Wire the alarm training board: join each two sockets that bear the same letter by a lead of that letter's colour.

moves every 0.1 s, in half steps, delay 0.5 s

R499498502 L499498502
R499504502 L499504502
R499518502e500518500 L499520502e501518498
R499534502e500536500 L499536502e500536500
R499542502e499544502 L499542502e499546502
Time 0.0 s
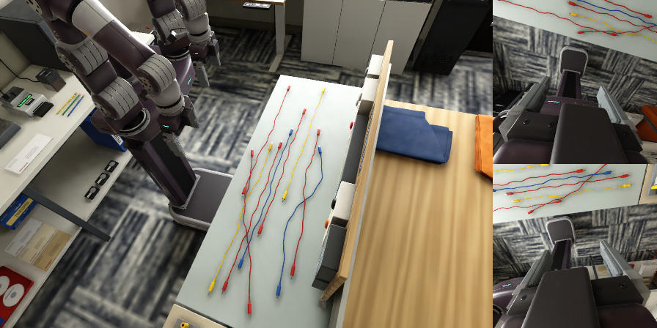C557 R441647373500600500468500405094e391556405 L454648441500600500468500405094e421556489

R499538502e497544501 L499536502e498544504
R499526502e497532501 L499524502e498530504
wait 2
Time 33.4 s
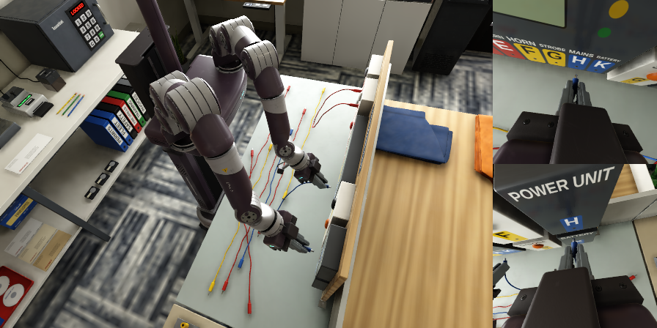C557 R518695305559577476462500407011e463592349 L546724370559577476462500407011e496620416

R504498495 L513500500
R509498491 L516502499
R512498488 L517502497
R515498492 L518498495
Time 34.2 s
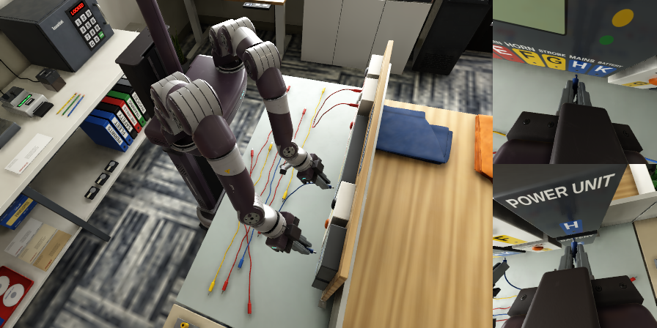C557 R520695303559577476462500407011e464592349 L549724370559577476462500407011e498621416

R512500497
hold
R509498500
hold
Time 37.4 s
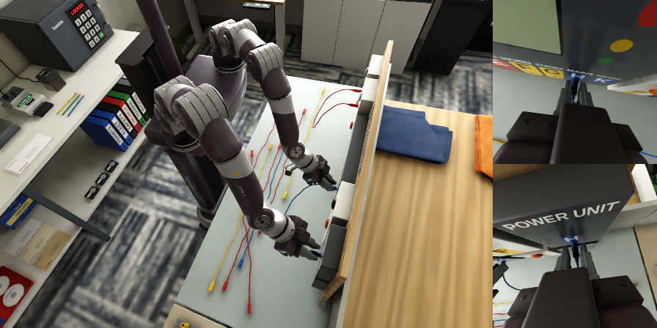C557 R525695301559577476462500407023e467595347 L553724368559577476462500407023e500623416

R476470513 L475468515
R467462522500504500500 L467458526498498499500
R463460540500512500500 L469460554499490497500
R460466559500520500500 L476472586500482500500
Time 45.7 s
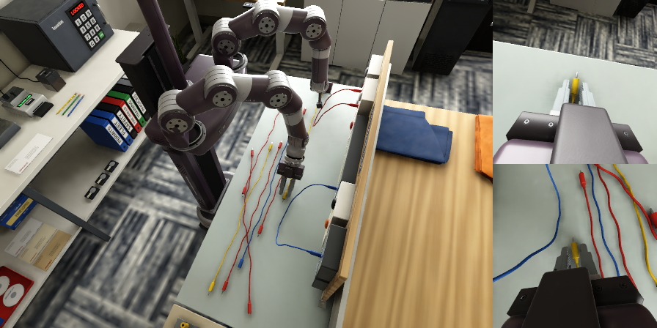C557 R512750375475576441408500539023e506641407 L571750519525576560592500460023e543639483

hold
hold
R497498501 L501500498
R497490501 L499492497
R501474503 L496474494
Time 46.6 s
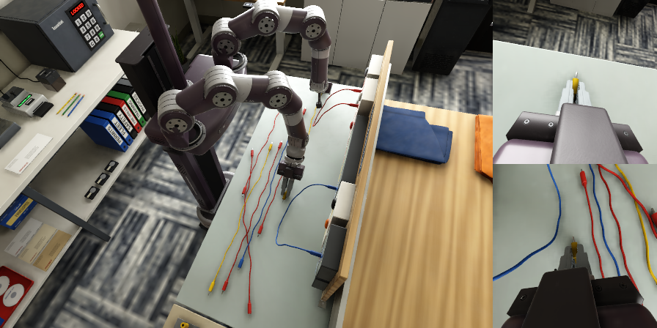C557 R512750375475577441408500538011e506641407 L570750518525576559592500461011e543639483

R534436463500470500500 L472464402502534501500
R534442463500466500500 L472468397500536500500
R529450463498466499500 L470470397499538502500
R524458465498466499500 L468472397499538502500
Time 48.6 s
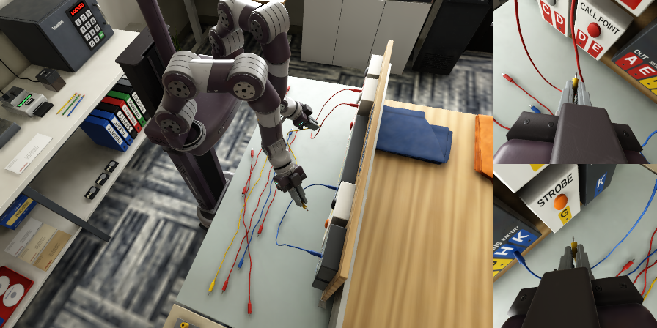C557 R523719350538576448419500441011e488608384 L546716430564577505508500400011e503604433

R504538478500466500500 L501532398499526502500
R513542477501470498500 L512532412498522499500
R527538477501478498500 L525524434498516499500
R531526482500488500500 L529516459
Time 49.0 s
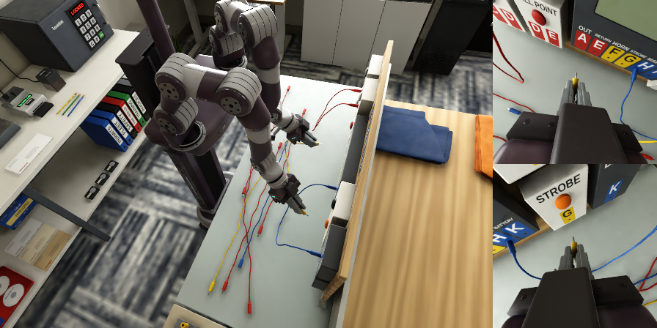C557 R522722344550577460437500422011e482610373 L541715407564576489483501401011e496604427

R528510489 L526506479
R518500495 L519502494
R512498499 L512498497
R506498501
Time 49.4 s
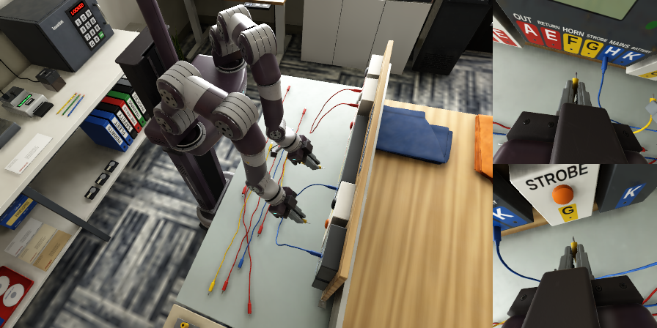C557 R523730338558577472457500410011e480618361 L542721386561577479466501406011e496613420

L503498499
R502496501
hold
hold
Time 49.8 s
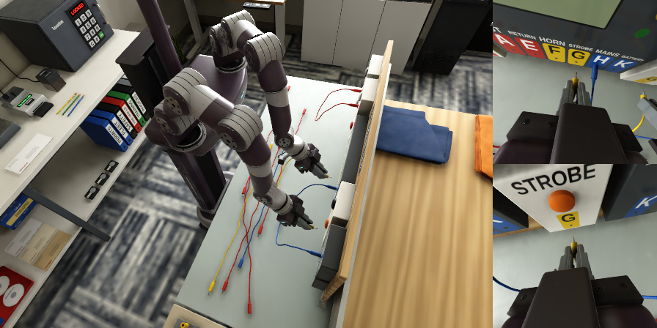C557 R529733335559577476462500407011e482622358 L548724380560577476463500407011e499617419

hold
hold
hold
R500498504 L500498504
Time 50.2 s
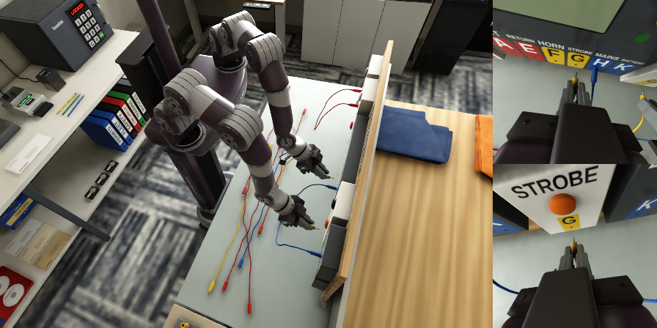C557 R530733334559577476462500408011e482623358 L549724380560577476463500407011e500617419

hold
L500500504
hold
L498498504
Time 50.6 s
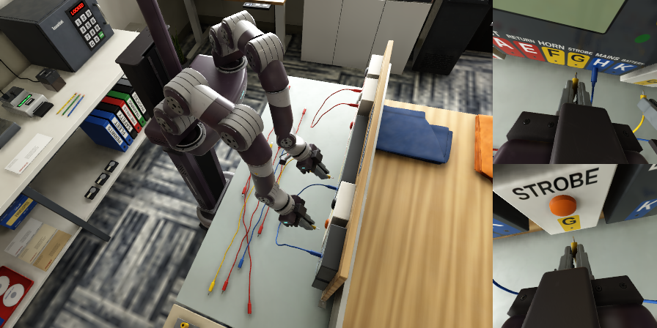C557 R530733334559577476462500408011e482622358 L549724380560577476463500407011e500617419

hold
hold
hold
hold
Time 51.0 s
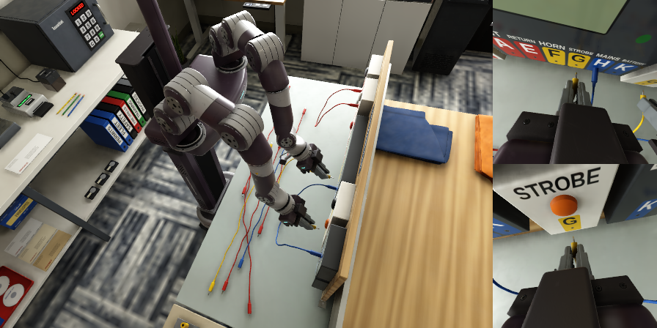C557 R530733335559577476462500408011e482623359 L549724380560577476463500407011e500617419

R504498500 L505500503
R509500495 L511502501
R514500494 L514502498
R517500493 L516500499
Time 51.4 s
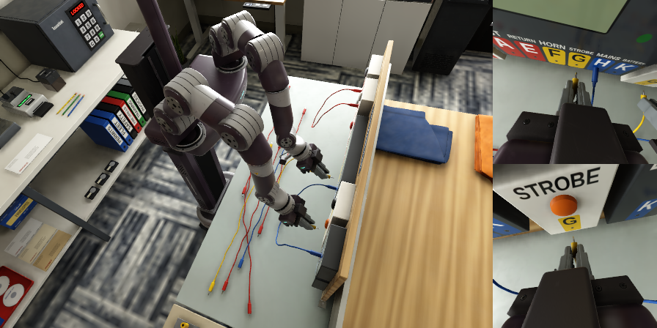C557 R530733335559577476462500408011e482623359 L549724380560577476463500407011e500617419

R516500494 L517498497
R516498494 L515496496
R513496495 L511498496
R512496497 L511500496
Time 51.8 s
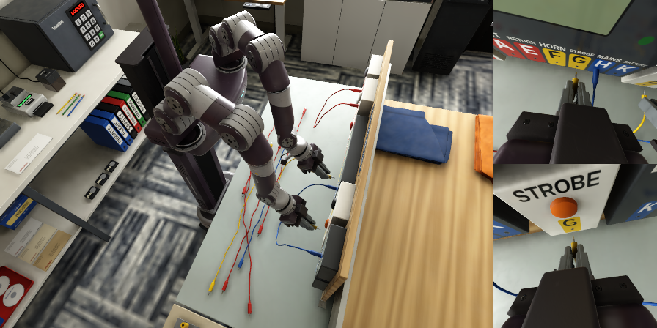C557 R531733334559577476462500408011e483623359 L550724380560577476463500407011e501618419

hold
R508498497
hold
L504498500
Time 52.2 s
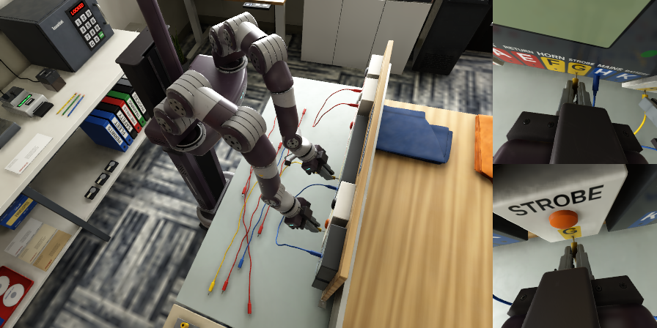C557 R535734332559577476462500408011e484624358 L553724379560577476463500407011e502619419

R508496497 L506498501
R517496493 L515500496
R528498489 L524500492
R530498488 L529500490
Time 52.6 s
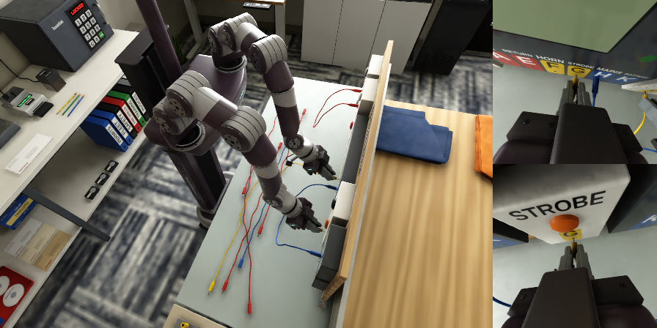C557 R535734332559577476462500408011e484624358 L554724378560577476463500407011e503620419

R536496486497500496500 L535500488
R537496484 L529500490
R534496485 L529500490497500496500
R528500487 L528502489
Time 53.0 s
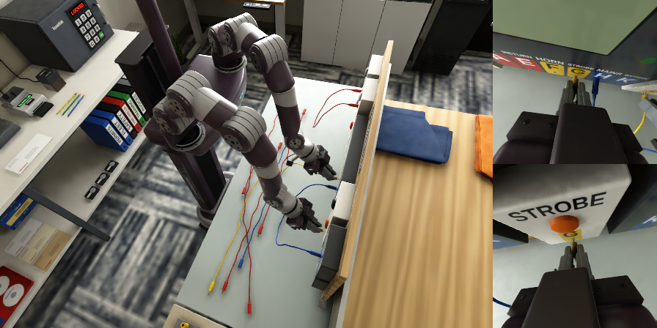C557 R536734332559577476462500407011e485625358 L555724378559577476462500407011e504620420

R525502490 L528504489
R521500493 L524502492
R516498494 L519502494
R508498497 L511500496
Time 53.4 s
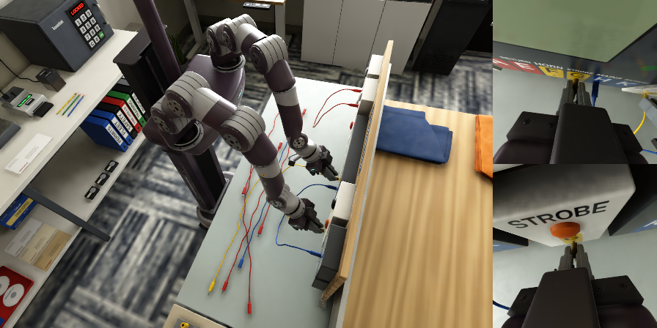C557 R537734331558578477462500407011e486625358 L556724378558578477462500407011e505621420

R503498499 L504500500
R499498502 L502500501
R496498503 L499500502
hold
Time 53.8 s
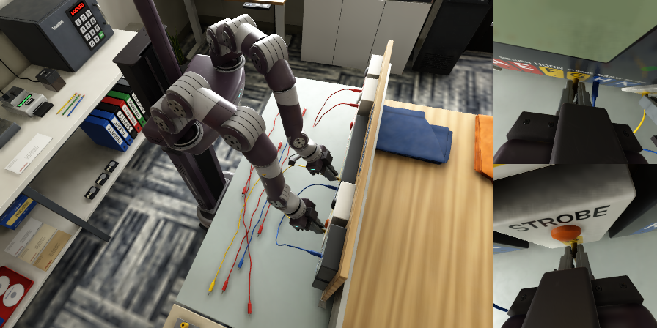C557 R538734331558578476462500407011e486626358 L556724378558578476462500408011e505621420

hold
hold
hold
R496498503500500500512 L498500504500500500512
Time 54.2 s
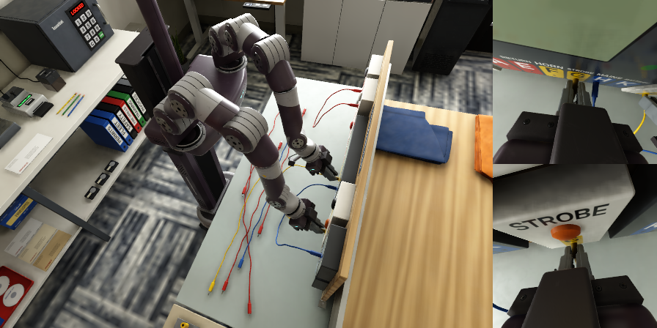C557 R538734331559577476462500407011e485625358 L556724378559577476462500407011e504620420

hold
hold
L499496502
R496492505 L496492503
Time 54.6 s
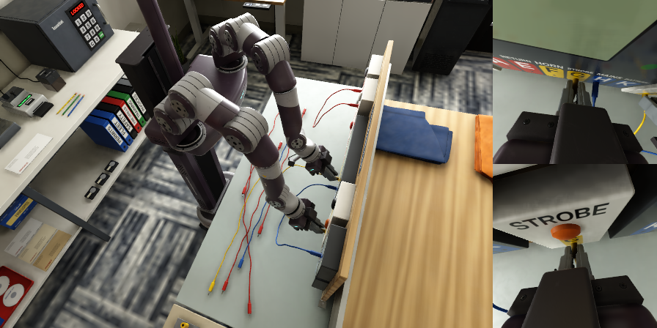C557 R538734331560576476462500407011e485625358 L556724378559577476462500407011e504620420

R490486506 L490488506
R480476510 L479476512
R469462514 L467460517
R453454519500508500500 L460456536500494500500
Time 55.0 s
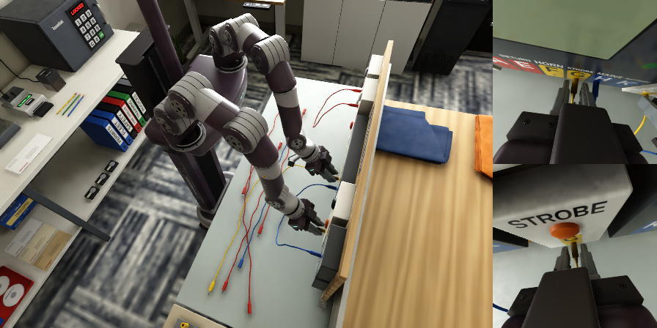C557 R537734331560577476462500407023e485625358 L556725378559577476462500407023e504620420

R438452523500520500500 L456466568500482500500
R427458527500528500500 L456476594500472500500
R428468525499534502500 L461486608500468500500
R434478521499538502500 L466492610500464500500
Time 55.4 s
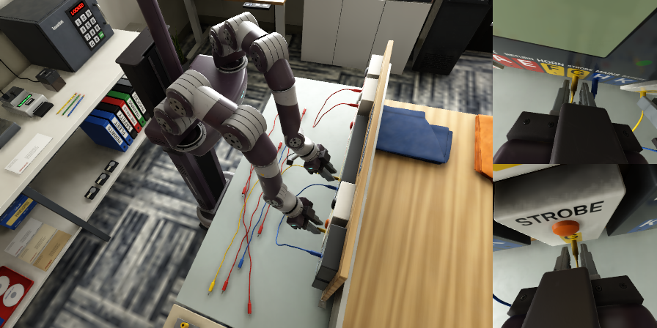C557 R535731332560577476462500407023e483622359 L554722379559577476462500407023e502617420

R446488516499538502500 L474498608502462501500
R456496512497538501500 L483504599503460499500
R462500510497538501500 L490508593503460499500
R466500510500538500500 L496510589500460500500
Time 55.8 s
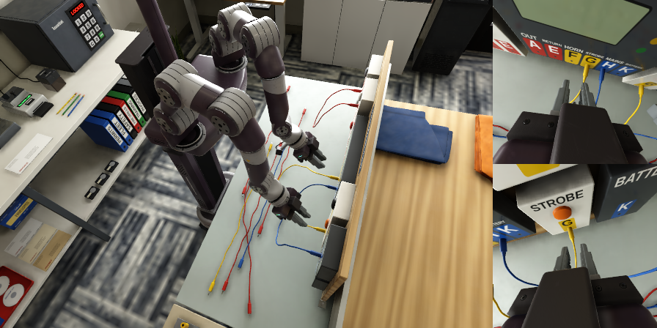C557 R523722336557576469451501413023e478611363 L545715391562577482472499404023e497607424

R468502511500538500500 L500512587500460500500
R469504509497538501500 L503514581500460500500
R471506508497538501500 L502516579502460501500
R474506507499538502500 L502516579502460501500
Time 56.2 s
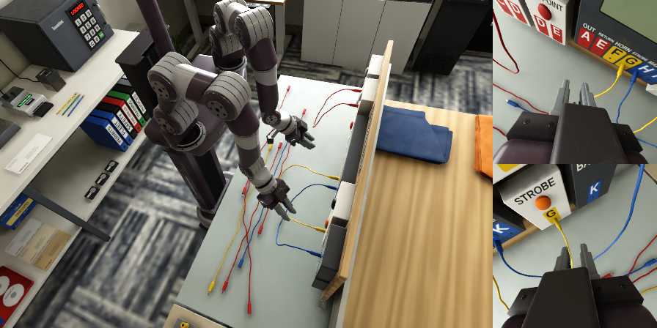C557 R511720340546577455430500429023e478607370 L539714412564577499498500400023e494603426

R474508507500536500500 L503514577501460498500
R476508508500536500500 L503512577501462498500
R474508507499538502500 L501512576500462500500
R474506507497538501500 L502514579500462500500
